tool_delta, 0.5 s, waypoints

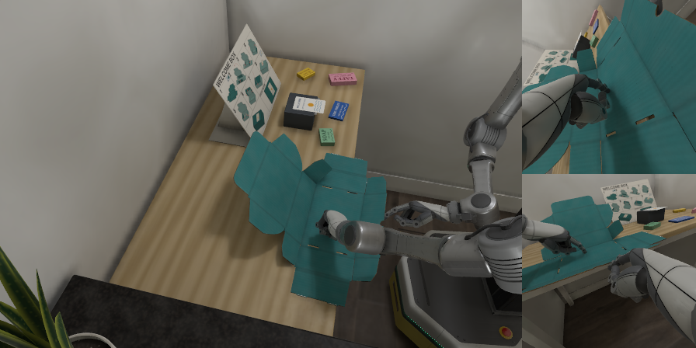R 421 1019 661, -62 68 -39, -60 -8 80, 0, tips 27 85 102, 27 113 133, 6 44 70, -11 41 63. L 183 1011 633, -39 92 4, -2 3 -100, 0, tips 27 -85 102, 31 -119 131, 5 -44 70, -11 -40 63. Base. Camera 1806, 0 75 66, 100 0 0

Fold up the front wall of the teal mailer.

R528572494512458450500t500500500i507508496m500500499r500499500 L506504508495500504500t500499501i508514503m500500500r500500500 B500500500
